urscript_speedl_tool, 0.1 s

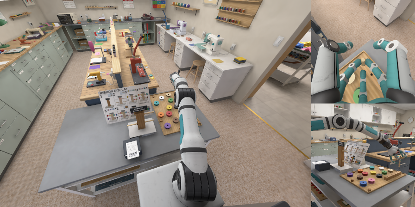R 231 688 976, 28 72 64, 31 56 -77, 57, tips 0 -53 147, 50 -17 147, 7 10 148, -26 36 147, -11 -3 148. Base. Camera 844, 0 71 70, 100 0 0

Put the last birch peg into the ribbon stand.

speedl(in_tool([0.042, -0.041, -0.058, 0.00, 0.00, 0.00]), a=5)
rq_move(169)
set_thumb([0.000, 0.000, 0.000])
set_index([0.000, 0.000, 0.000])
set_middle([0.000, 0.000, 0.000])
set_ring([0.000, 0.000, 0.000])
set_little([0.000, 0.000, 0.000])
set_base([0.000, 0.000, 0.00])
